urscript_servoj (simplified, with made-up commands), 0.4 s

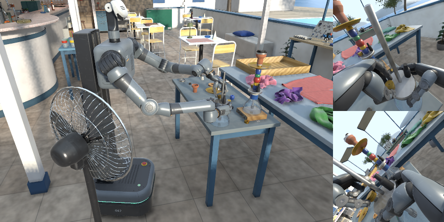R joints 35 9 -12 59 95 -42 12, 698 28 846, -6 99 -9, 99 5 -12, 81, tips 16 -6 124, 28 98 124, 6 83 124, -16 87 121. L joints 45 32 -44 89 32 -67 62, 689 67 887, 1 -26 -96, -100 -8 1, 24, tips 17 -25 123, 25 -66 124, 6 -66 124, -13 -40 63. Torso joints 619. Base. Camera 456 -1365 1492, -7 89 -45, 100 8 -1
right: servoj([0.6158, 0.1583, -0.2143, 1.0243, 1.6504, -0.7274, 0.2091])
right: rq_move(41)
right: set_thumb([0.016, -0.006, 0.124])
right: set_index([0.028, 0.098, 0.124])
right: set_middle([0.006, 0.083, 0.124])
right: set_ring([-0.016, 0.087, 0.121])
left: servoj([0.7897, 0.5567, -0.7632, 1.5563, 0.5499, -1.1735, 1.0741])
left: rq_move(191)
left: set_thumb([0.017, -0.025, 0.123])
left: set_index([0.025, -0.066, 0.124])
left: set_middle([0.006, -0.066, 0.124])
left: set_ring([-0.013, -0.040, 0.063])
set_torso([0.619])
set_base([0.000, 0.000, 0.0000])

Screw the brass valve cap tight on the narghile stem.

right: servoj([0.6244, 0.1554, -0.2102, 0.9995, 1.6555, -0.7341, 0.1977])
right: rq_move(81)
right: set_thumb([0.016, 0.014, 0.127])
right: set_index([0.026, 0.076, 0.125])
right: set_middle([0.005, 0.083, 0.124])
left: servoj([0.8342, 0.3528, -0.8061, 1.4300, 0.1830, -1.5603, 1.7163])
left: rq_move(242)
left: set_thumb([0.018, -0.046, 0.118])
left: set_index([0.024, -0.059, 0.122])
left: set_middle([0.006, -0.058, 0.121])
left: set_ring([-0.013, -0.041, 0.062])
